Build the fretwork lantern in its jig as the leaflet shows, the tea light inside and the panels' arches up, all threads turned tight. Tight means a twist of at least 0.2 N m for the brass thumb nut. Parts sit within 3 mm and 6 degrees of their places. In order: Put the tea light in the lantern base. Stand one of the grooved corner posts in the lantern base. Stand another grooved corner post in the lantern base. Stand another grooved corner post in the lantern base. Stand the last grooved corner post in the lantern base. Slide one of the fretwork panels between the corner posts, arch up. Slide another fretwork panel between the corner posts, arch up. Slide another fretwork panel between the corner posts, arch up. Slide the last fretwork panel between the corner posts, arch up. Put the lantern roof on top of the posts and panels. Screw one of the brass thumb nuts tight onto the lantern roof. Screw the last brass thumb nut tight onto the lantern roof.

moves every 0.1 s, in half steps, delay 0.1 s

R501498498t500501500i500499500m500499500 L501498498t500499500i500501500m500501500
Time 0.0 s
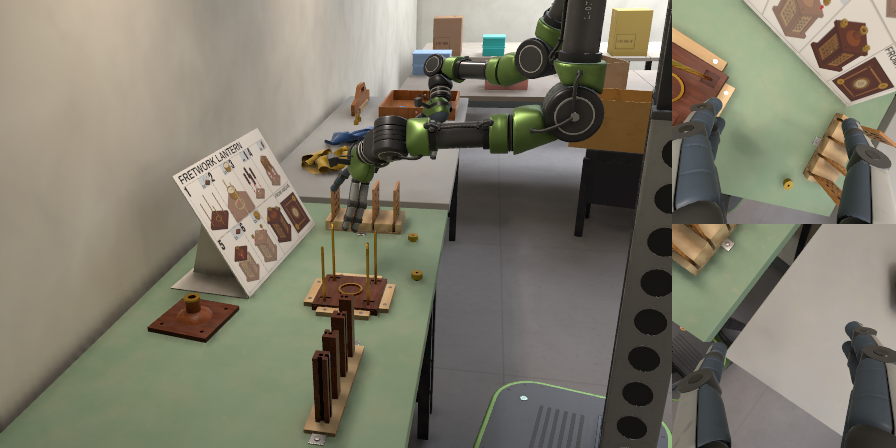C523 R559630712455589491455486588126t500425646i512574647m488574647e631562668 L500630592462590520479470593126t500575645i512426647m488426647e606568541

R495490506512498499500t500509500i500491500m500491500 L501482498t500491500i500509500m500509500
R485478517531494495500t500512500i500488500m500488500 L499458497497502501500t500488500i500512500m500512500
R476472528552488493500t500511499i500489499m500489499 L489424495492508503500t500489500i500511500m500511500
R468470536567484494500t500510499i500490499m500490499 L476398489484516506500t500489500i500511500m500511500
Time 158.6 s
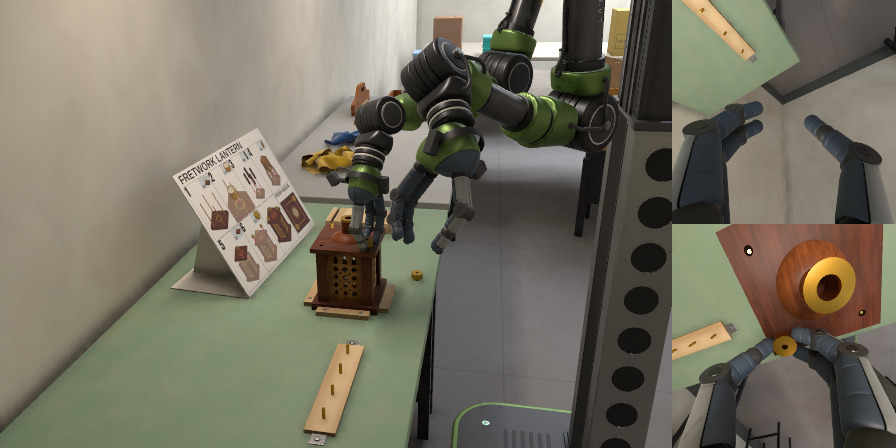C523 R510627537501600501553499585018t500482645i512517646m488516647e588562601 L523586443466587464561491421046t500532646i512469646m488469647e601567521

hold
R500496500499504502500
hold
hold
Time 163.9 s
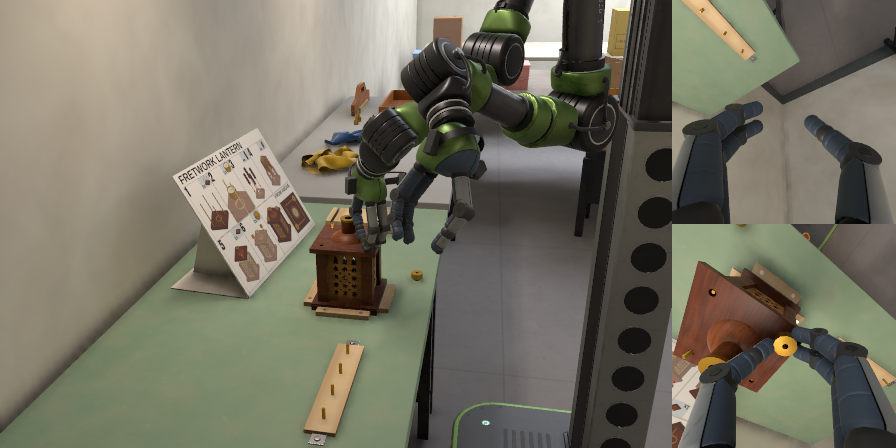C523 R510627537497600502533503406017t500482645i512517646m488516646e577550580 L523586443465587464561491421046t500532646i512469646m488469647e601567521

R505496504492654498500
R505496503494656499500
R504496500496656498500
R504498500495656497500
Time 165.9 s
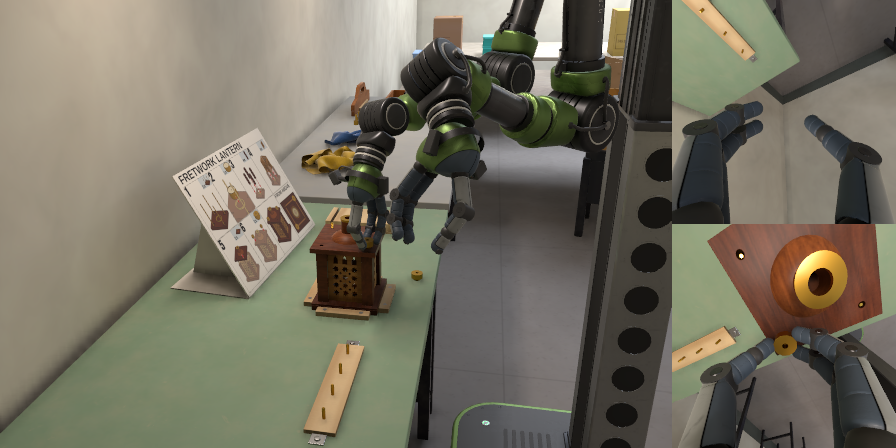C523 R510627537501600501558499582017t500482645i512517646m488516646e589562601 L523586443466587464561491421046t500532646i512469646m488469647e601567521

hold
hold
R502496501499492502500t500503499i500497499m500498499
R502494501500478500500t500501500i500499500m500499500
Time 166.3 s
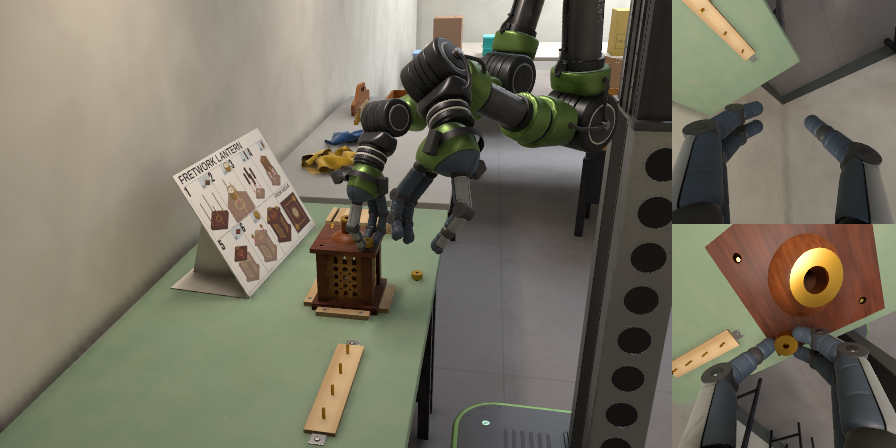C523 R510627536500600500560500580017t500483645i512518646m488517646e590563601 L523586443466587464561491421046t500532646i512469646m488469647e601567521

R501492503500442500500t500499500i500501500m500501500
R502490501500404500500t500498500i500502500m500502500
R502490501500374500500t500497500i500503500m500503500
R503492499500356500500i500502500
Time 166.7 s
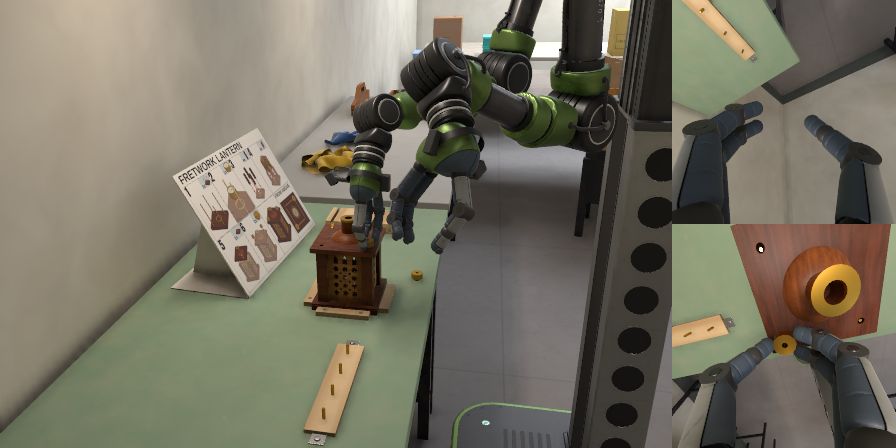C523 R510627537500600501529499596021t500480646i512519647m488518646e588562601 L523586443466587464561491421046t500532646i512469646m488469647e601567521

R503494499498348499500m500501500
R503496499498346499500
R502496501499346497500t500499500
R504496502499346497500m500501500
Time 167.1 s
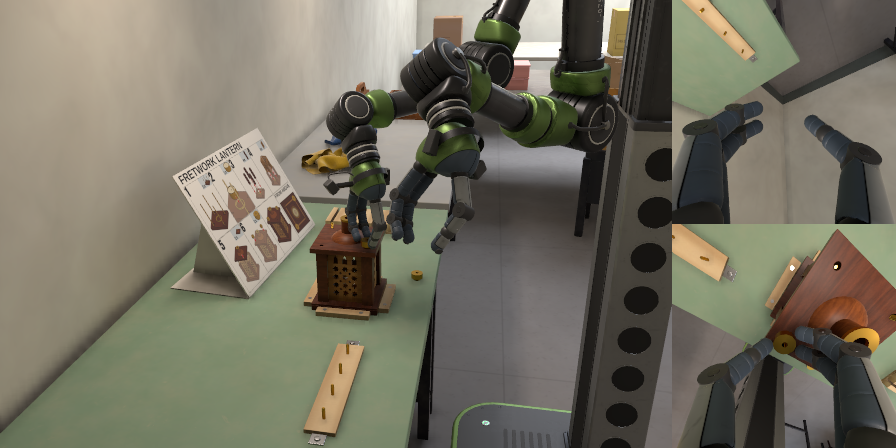C523 R510626537498600501448498585024t500479646i512520647m488520646e576556596 L523586443466587464561491421046t500532646i512469646m488469647e601567521

R505496503499344497500
R505496503502344496500
R505496503502346496500
R505494503502346496500
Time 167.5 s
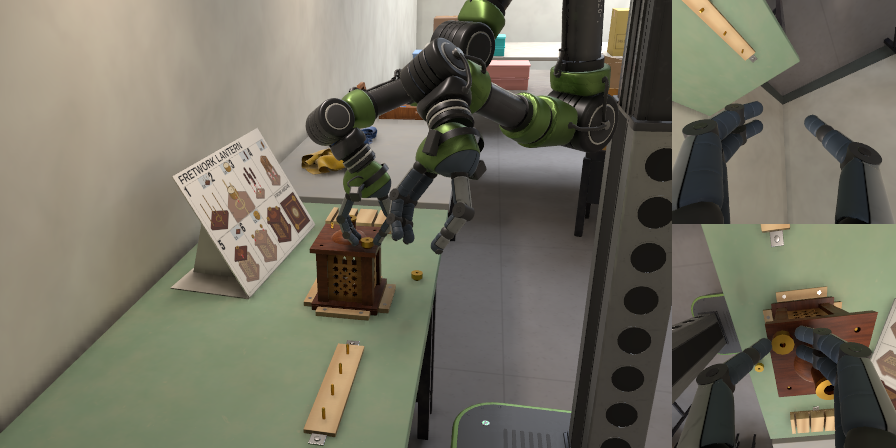C523 R510626537498600500401498514026t500478646i512520647m488520646e563544586 L523586443466587464561491421046t500532646i512469646m488469647e601567521

R505494504502346496500
R505494504501344498500
R505496504503344499500
R504498506503344499500
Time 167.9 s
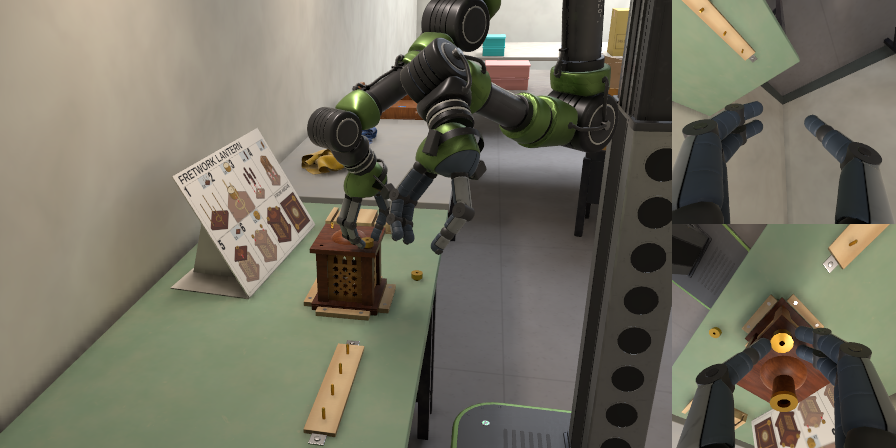C523 R510626537499600499426499433026t500477646i512520647m488521646e557531575 L523586443466587464561491421046t500532646i512469646m488469647e601567521

R505498504506346501500
R505498504510346502500
R504498502516346503500
R502500501518346504500
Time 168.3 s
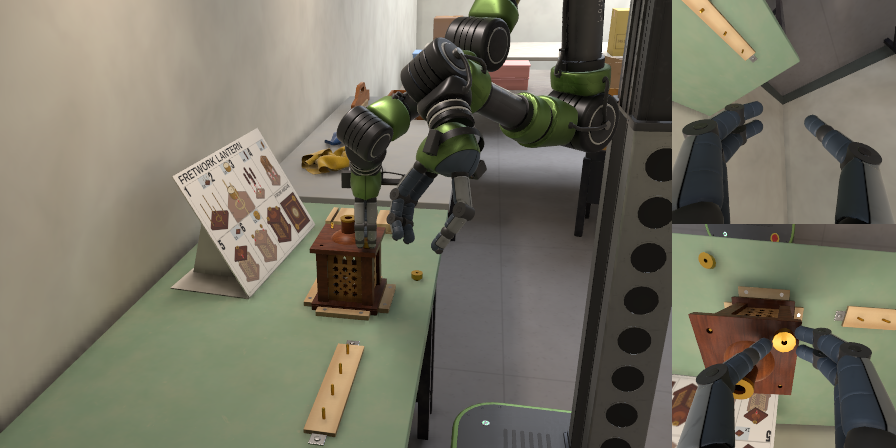C523 R510626537499600502514502401026t500478646i512520647m488521646e572544577 L523586443466587464561491421046t500532646i512469646m488469647e601567521

R502498501513344500500
R501498503503344495500
R500496504495344491500
R500496504493346492500
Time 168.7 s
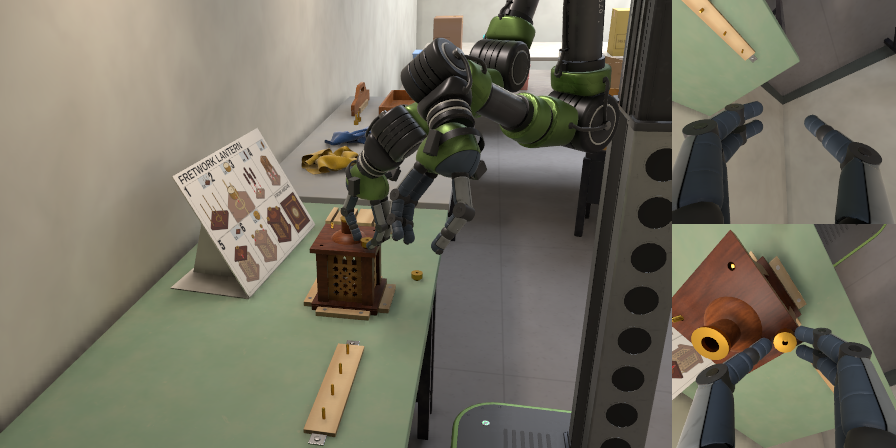C523 R510626537498600505579504439026t500478646i512521647m488521646e582553584 L523586443466587464561491421046t500532646i512469646m488469647e601567521

R499498502494350495500
R500502500495356497500
R498504499497386501500
R498502499496428503500
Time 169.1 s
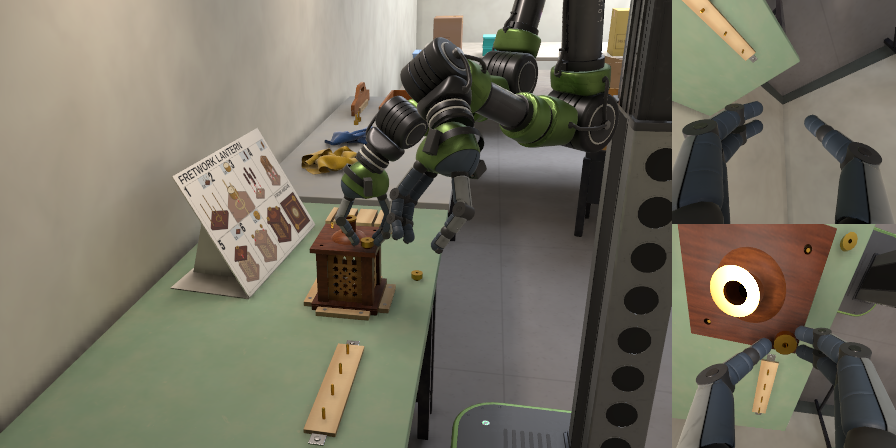C523 R510627537501600501598499518026t500478646i512521647m488521646e590561596 L523586443466587464561491421046t500532646i512469646m488469647e601567521

hold
hold
hold
hold
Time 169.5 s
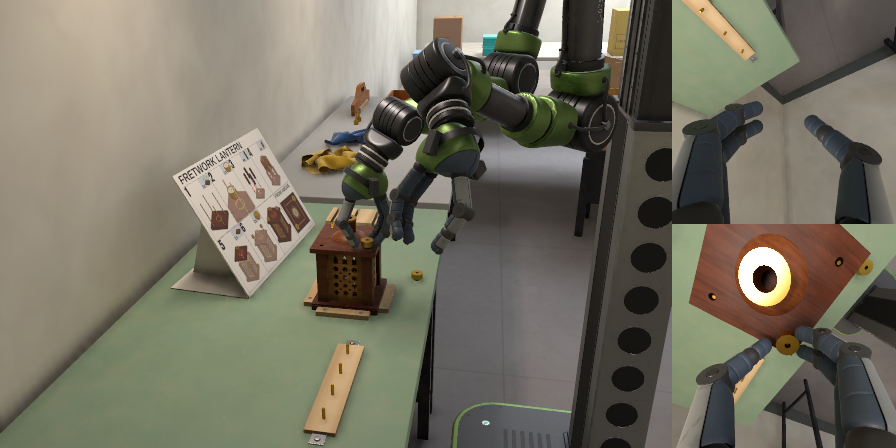C523 R509627537500600500592500539026t500478646i512521647m488521646e591562599 L523586443466587464561491421046t500532646i512469646m488469647e601567521

R502498501500502500500t500505500i500496500m500497500
R502498501500506500500t500506500i500495500m500496500
R502498501500510500500t500501499i500499500m500499500
R502498501499520502500t500502498i500498499m500498499
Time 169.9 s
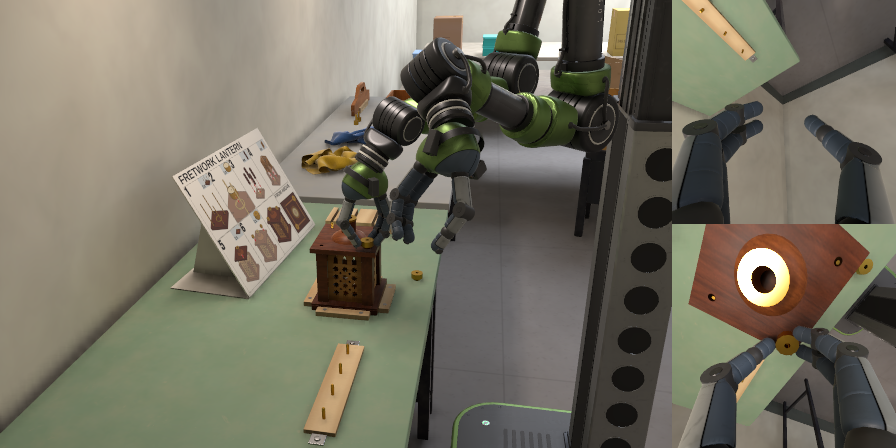C523 R509627537500600500593500538020t500482646i512518647m488520647e591562599 L523586443466587464561491421046t500532646i512469646m488469647e601567520

R503500504500554500500t500502498i500498498m500497498
R505500504500592500500t500504499i500496499m500495499
R505500504503626504500
R504500502505644509500m500497500
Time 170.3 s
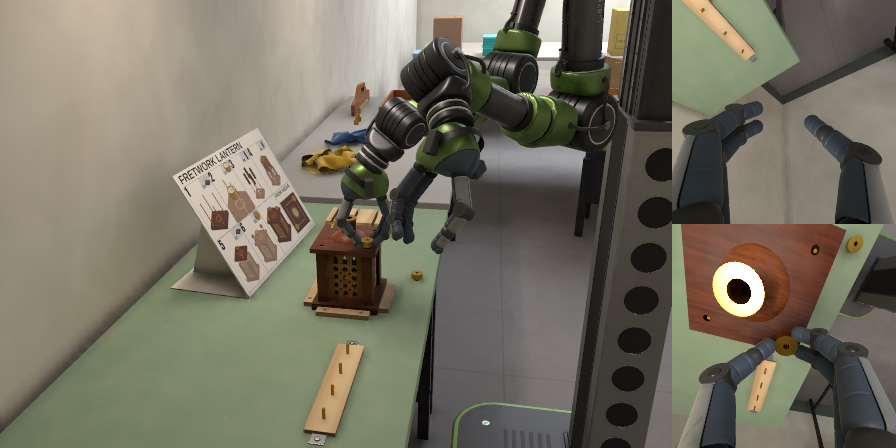C523 R510627537501600500600499506017t500483644i512516646m488518646e590562597 L523586443466587464561491421046t500532646i512469646m488469647e601567520

R504500502507652512500t500504499
R504502502508654517500
R504500502503654512500
R503498504497656507500
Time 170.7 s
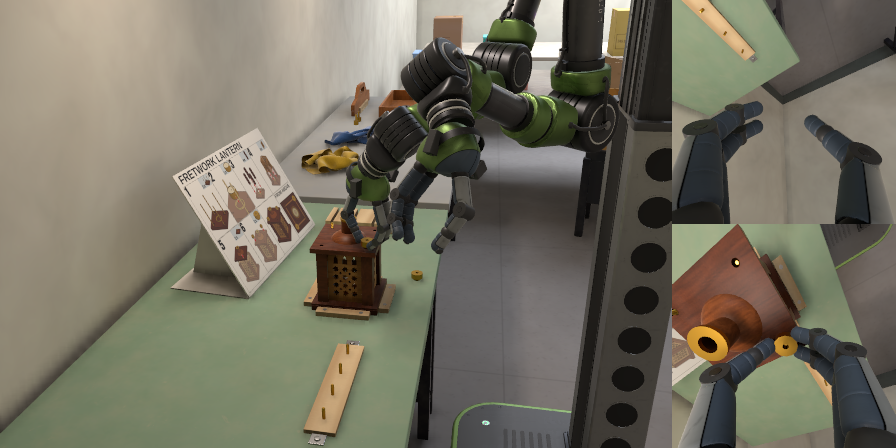C523 R510628537497600504570505429017t500483645i512516646m488517646e583555586 L523586443465587464561491421046t500532646i512469646m488469647e601567521

R502498505488656501500
R502496505486656498500
R504496506488656497500
R505496504493656497500
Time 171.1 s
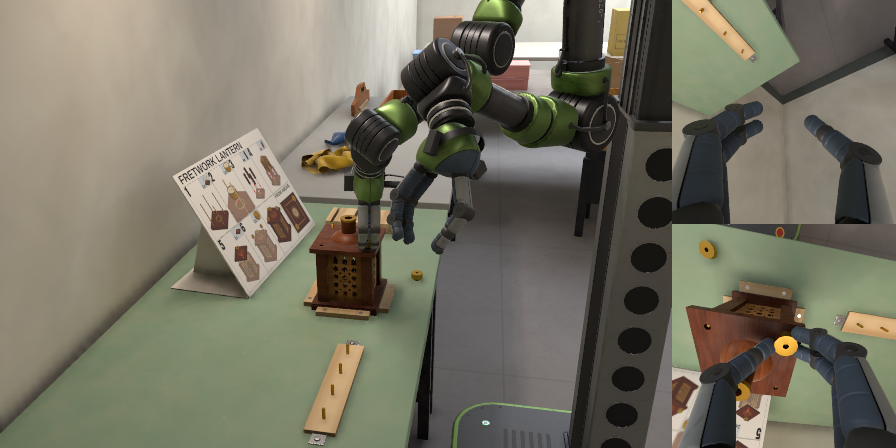C523 R510628537497600500480499402017t500483644i512517646m488517646e567541575 L523586443466587464561491421046t500532646i512469646m488469647e601567520

R505496503495656497500
R504498502497656496500
R504498502497656496500
R504498502497656496500
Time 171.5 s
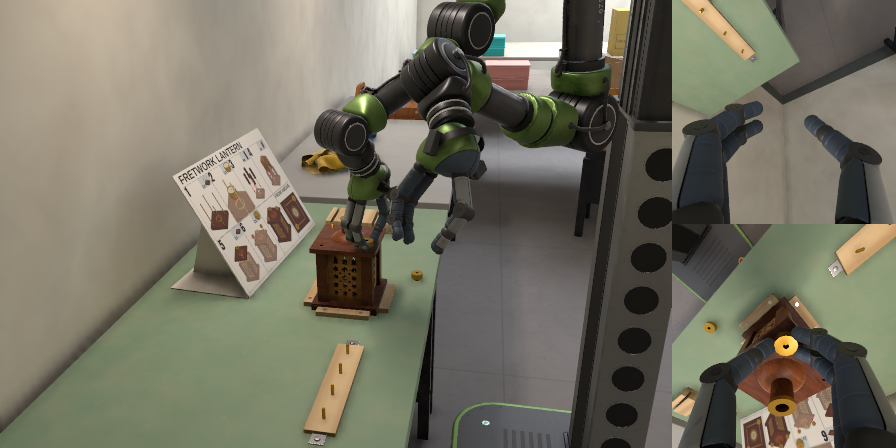C523 R511628537497600500418498443017t500483644i512517646m488517646e560534575 L523586443466587464561491421046t500532646i512469646m488469647e601567521

R504498502496656498500
R502498501496656498500
R501498503495658497500
R502498501495658497500
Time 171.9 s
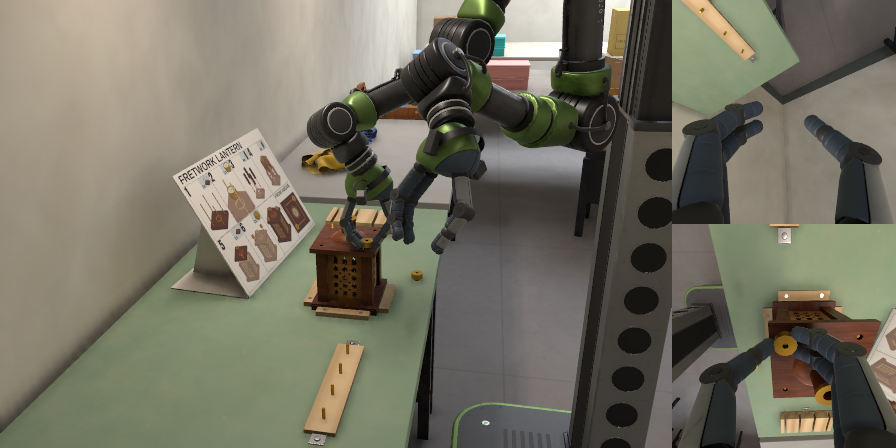C523 R511628537498600502404497526017t500482645i512516646m488517646e562542584 L523586443466587464561491421046t500532646i512469646m488469647e601567521

R502498501494658499500
R502498501496656500500
R501498503496656500500
R501498503495656502500
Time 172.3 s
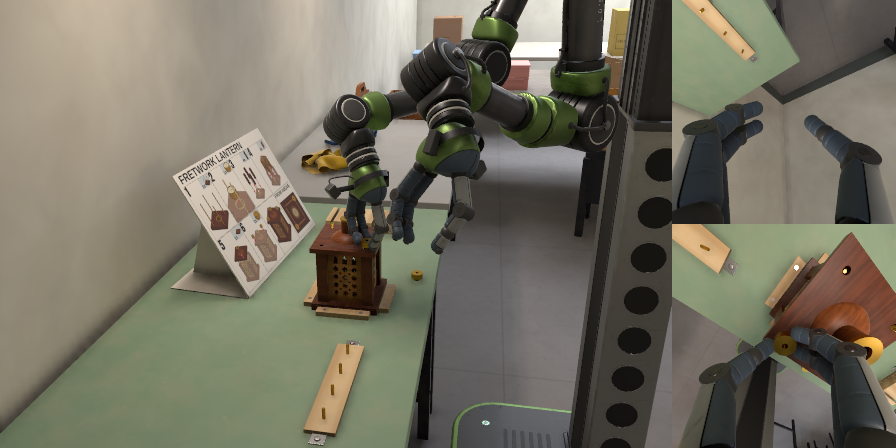C523 R510627537499600502459498591017t500482645i512516646m488516646e574554595 L523586443466587464561491421046t500532646i512469646m488469647e601567521

R501498503495652502500
R501498503496646505500m500500499
R500498500496616505500
R500498500496572505500m500501500
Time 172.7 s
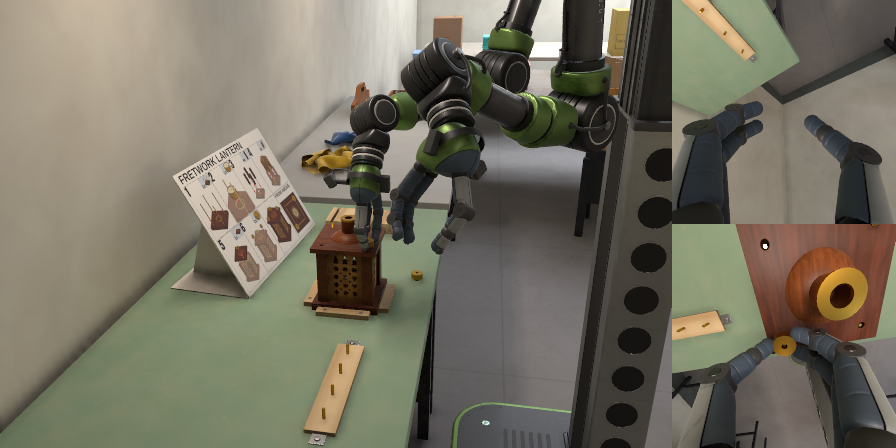C523 R510627537501600502541498591017t500482645i512516646m488516646e587561601 L523586443466587464561491421046t500532646i512469646m488469647e601567521

R500498500
Rt500506498m500499500
R502498501499504502500
hold
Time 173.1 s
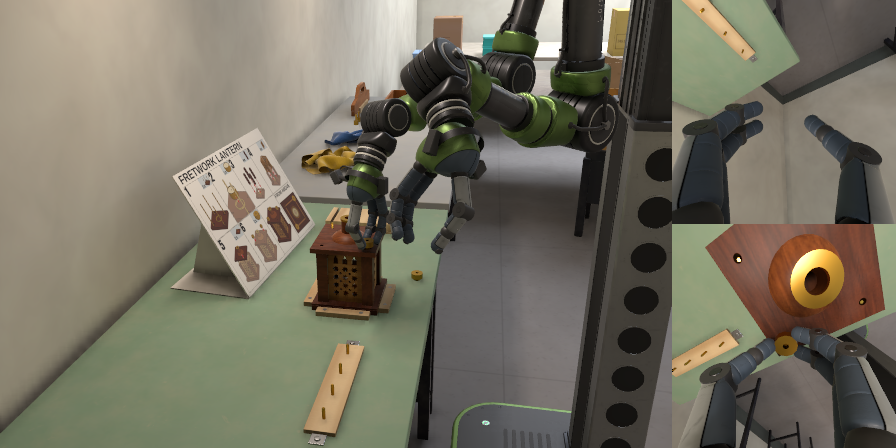C523 R510627537500600500560500580017t500483645i512517646m488518646e590563602 L523586443466587464561491421046t500532646i512469646m488469647e601567521

Rm500498500
Ri500497499
hold
hold
R503498504
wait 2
R503496504500492500500t500503499i500498499m500499500
R503494504500478500500t500501500i500499500
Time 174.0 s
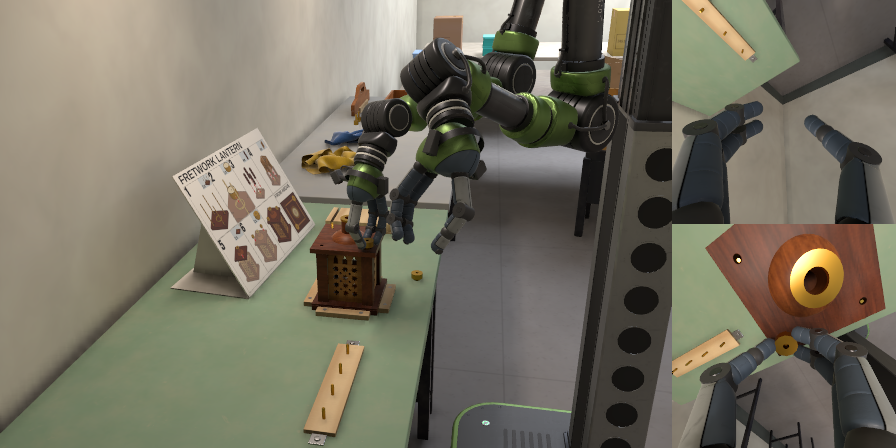C523 R510627537499600500559500581017t500483645i512517646m488517646e590563602 L523586443466587464561491421046t500532646i512469646m488469647e601567521

R503492504500442500500t500499500i500501500m500501500
R504490502500406500500t500498500i500503500m500503500
R504490502500374500500
R504492500500356500500
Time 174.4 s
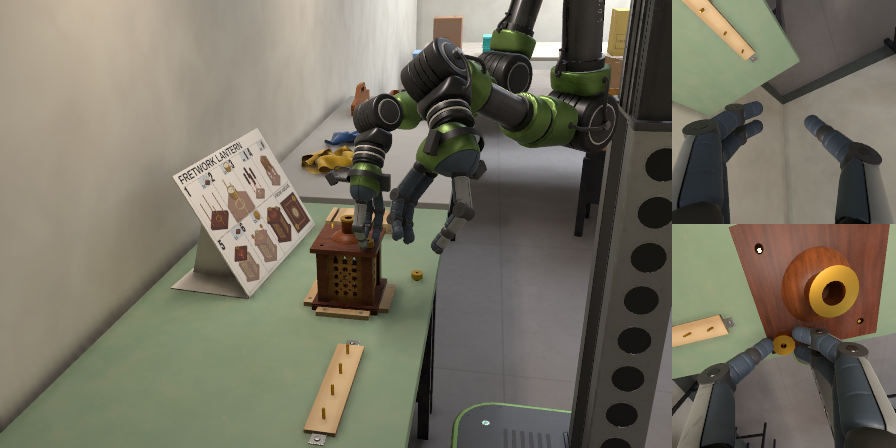C523 R510627537500600501529499596022t500479645i512518646m488519646e588562602 L523586443466587464561491421046t500532646i512469646m488469647e601567521

R504496500498348499500t500501499
R503496499498346499500t500502499
R503496499499346497500
R504496502499344497500
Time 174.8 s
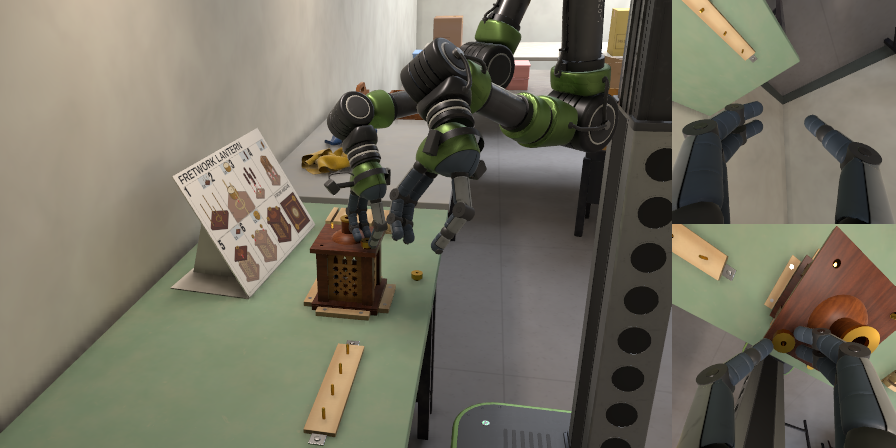C523 R510626537498600501448498585023t500479645i512519646m488520646e577556597 L523586443466587464561491421046t500532646i512469646m488469647e601567521

R505496503501344498500t500502499
R505496504501344498500
R505496504502346496500t500501500
R505496504502346496500
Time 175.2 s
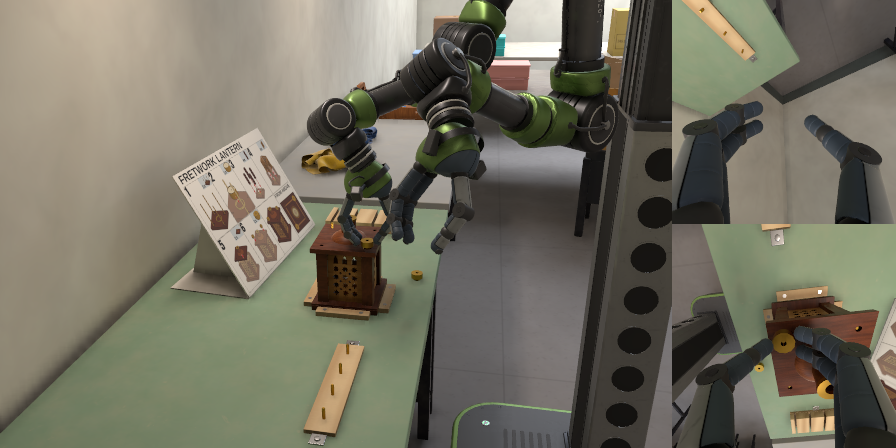C523 R510627537498600500401498514023t500480644i512519646m488520646e564545587 L523586443466587464561491421046t500532646i512469646m488469647e601567521

R505494504502346496500
R505494503503344499500
R504496502503344499500
R503496504503346499500
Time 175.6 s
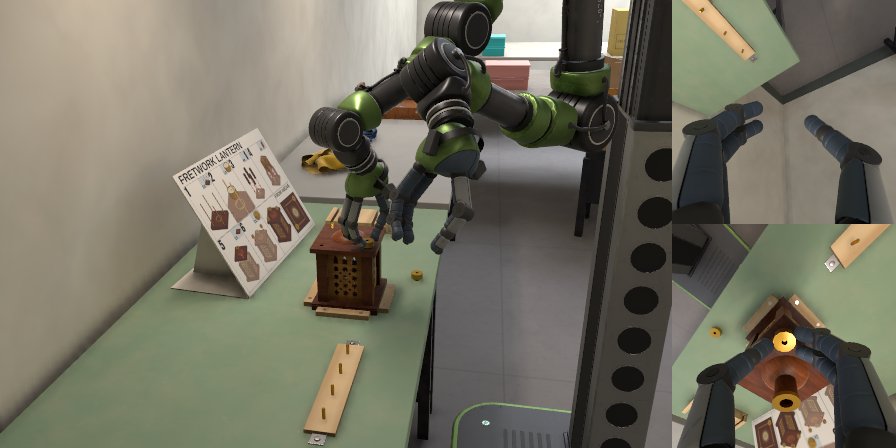C523 R510626537499600499434499425022t500480645i512519646m488520646e560534575 L523586443466587464561491421046t500532646i512469646m488469647e601567521

R503498504506346501500
R503498504510346502500t500499500i500501500
R504500502516346503500
R502500501519346502500
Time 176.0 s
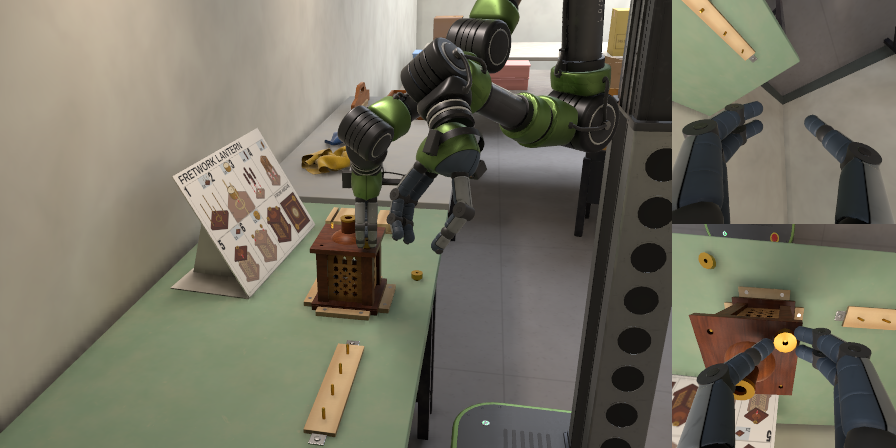C523 R510626537499600501503501400023t500480645i512520646m488520646e569542576 L523586443466587464561491421046t500532646i512469646m488469647e601567521

R502498501513344500500
R501498503504344495500t500499500m500501500
R500496504497344492500t500499501
R500496504493346490500t500499501
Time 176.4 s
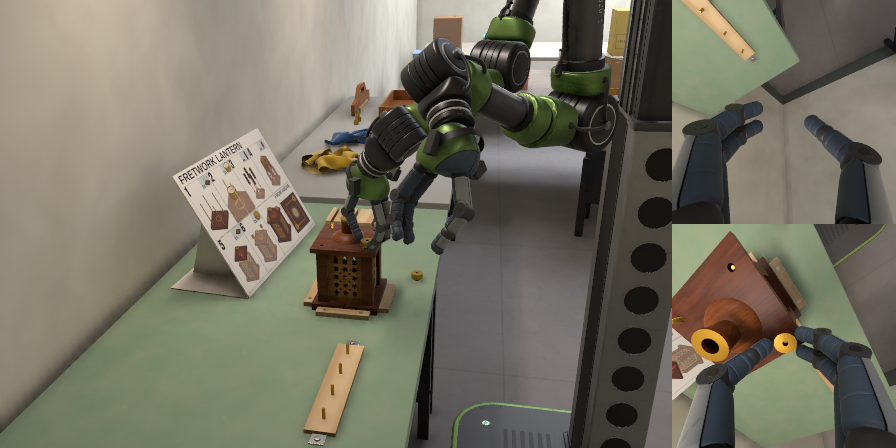C523 R510627537498600505579505439024t500479645i512520646m488520646e582554584 L523586443466587464561491421046t500532646i512469646m488469647e601567521

R500498504494350495500
R500502500495356497500
R498504499495386502500
R498502499496428503500
